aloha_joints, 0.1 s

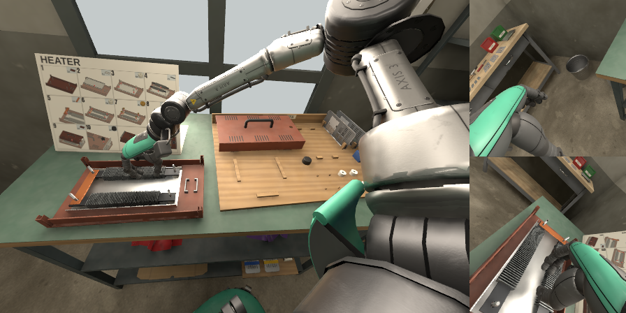R joints 132 35 -137 107 -60 21 166, 503 -50 74, 2 1 -100, 47 88 1, 27, tips 15 26 124, 24 68 125, 6 68 125, -10 40 66, -21 39 59. L joints 88 112 -70 137 68 -75 62, 378 424 166, -1 0 -100, -85 -52 1, 96, tips 15 12 123, 21 -106 124, 4 -106 125, -13 -107 122, -28 -104 102. Torso joints 216. Base. Head -35 37. Camera 140 -50 448, 55 -46 -70, -57 -82 9
[1.530, 1.946, -1.217, 2.397, 1.187, -1.310, 1.074, 1.00, 0.015, 0.012, 0.123, 0.021, -0.106, 0.124, 0.004, -0.106, 0.125, -0.013, -0.107, 0.122, -0.028, -0.104, 0.102, 2.303, 0.605, -2.394, 1.876, -1.054, 0.367, 2.900, 0.28, 0.015, 0.026, 0.124, 0.024, 0.068, 0.125, 0.006, 0.068, 0.125, -0.010, 0.040, 0.066, -0.021, 0.039, 0.059, 0.216, 0.000, 0.000, 0.000, -0.614, 0.643]

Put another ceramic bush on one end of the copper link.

[1.531, 1.946, -1.216, 2.398, 1.186, -1.312, 1.075, 1.00, 0.015, 0.012, 0.123, 0.021, -0.106, 0.124, 0.004, -0.106, 0.125, -0.013, -0.107, 0.122, -0.028, -0.104, 0.102, 2.427, 0.827, -2.523, 2.041, -1.108, 0.395, 2.844, 0.28, 0.016, 0.027, 0.124, 0.024, 0.068, 0.125, 0.006, 0.068, 0.125, -0.010, 0.040, 0.066, -0.021, 0.039, 0.060, 0.216, 0.000, 0.000, 0.000, -0.614, 0.643]
